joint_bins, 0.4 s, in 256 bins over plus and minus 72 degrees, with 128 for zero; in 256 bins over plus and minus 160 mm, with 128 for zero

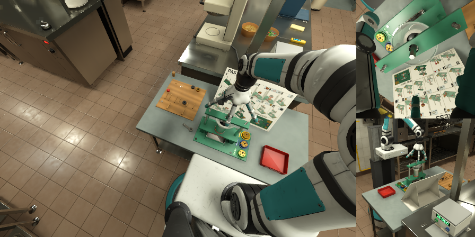R joints -20 4 123 -3 55 20, 439 127 313, -3 -6 -100, 100 4 -3, 158, tips 0 -91 146, 113 -36 129, 53 72 147, -53 73 147, -112 -37 130. Torso joints 722. Base. Camera 1 210 890, 43 20 -88, 41 -91 0

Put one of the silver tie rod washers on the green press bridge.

128 128 128 128 128 128 255 128 128 128 128 128 128 128 128 128 128 128 128 128 128 128 128 123 173 128
